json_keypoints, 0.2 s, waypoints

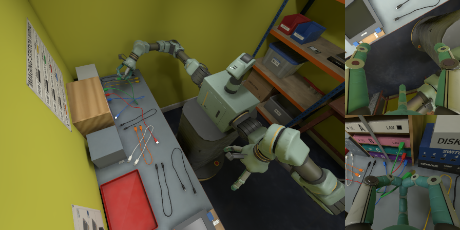R 476 -500 952, 74 33 -59, -8 -82 -56, 2, tips 0 -8 133, 7 4 128, -8 7 133. L 270 334 1126, 0 0 -100, 0 -100 0, 142, tips 0 82 147, 71 -41 147, -71 -41 147. Base. Camera 630 328 1714, -34 -45 -82, -86 49 9
{"right": {"points": [387.2, -539.1, 1022.4, 477.0, -490.8, 958.2, 475.4, -508.6, 946.1], "thumb": [0.0, -8.4, 132.6], "index": [6.6, 4.1, 128.3], "middle": [-7.7, 6.8, 133.0]}, "left": {"points": [269.9, 333.3, 1245.9, 270.0, 252.6, 1125.7, 270.0, 414.7, 1126.2], "thumb": [0.0, 82.0, 146.6], "index": [71.1, -41.1, 146.5], "middle": [-71.1, -41.0, 146.5]}, "base": [0.0, 0.0, 0.000]}

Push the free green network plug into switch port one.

{"right": {"points": [396.4, -547.5, 1020.8, 486.4, -482.5, 974.0, 487.6, -497.1, 960.4], "thumb": [0.0, -2.0, 128.0], "index": [3.9, 2.2, 126.9], "middle": [1.2, -0.1, 125.7]}, "left": {"points": [269.8, 333.3, 1245.8, 270.0, 252.6, 1125.6, 270.0, 414.7, 1126.1]}}
